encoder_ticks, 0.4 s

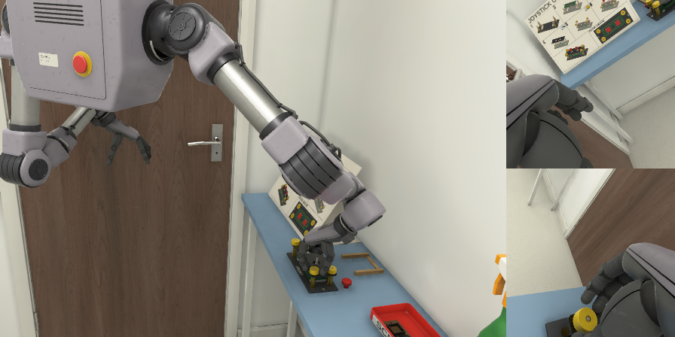R joints -22 53 89 93 -69 -99, 251 -468 866, 0 0 -100, 13 99 0, 30, tips 15 24 124, 23 70 125, 5 70 125, -11 40 66, -27 38 59. L joints -17 -2 139 25 -94 -39, 320 189 1018, 0 0 -100, -70 72 0, 96, tips 15 12 123, 26 -105 124, 5 -106 125, -16 -106 122, -40 -102 103. Torso joints 615. Base. Camera -721 -684 1484, 87 37 -34, 41 -91 6
1803,2647,3058,3107,1265,921,30,15,24,124,23,70,125,5,70,125,-11,40,66,-27,38,59,1851,2029,3632,2329,976,1608,96,15,12,123,26,-105,124,5,-106,125,-16,-106,122,-40,-102,103,615,0,0,2048

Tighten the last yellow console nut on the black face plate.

1804,2647,3058,3106,1263,922,24,15,28,124,23,66,125,5,65,125,-11,40,66,-27,38,59,1851,2030,3632,2329,976,1609,96,15,12,123,26,-105,124,5,-106,125,-16,-106,122,-40,-102,103,615,0,0,2048
